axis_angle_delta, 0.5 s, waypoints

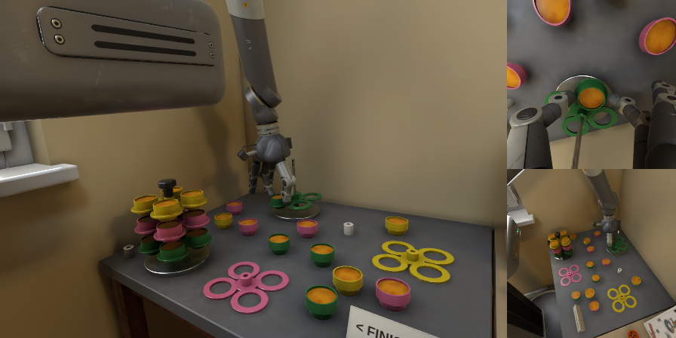R 625 185 63, 8 -5 -100, 42 91 -1, 55, tips 0 -40 176, 30 106 172, 0 38 178, -30 103 172. Camera -59 -277 324, 76 61 -22, 61 -79 -8

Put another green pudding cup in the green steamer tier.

position: 0.0 -0.4 1.4; gripper: 5.8; thumb: 0.0 -0.1 0.0; index: 0.0 1.4 -0.9; middle: 0.0 0.2 0.0; ring: 0.0 2.1 -1.5
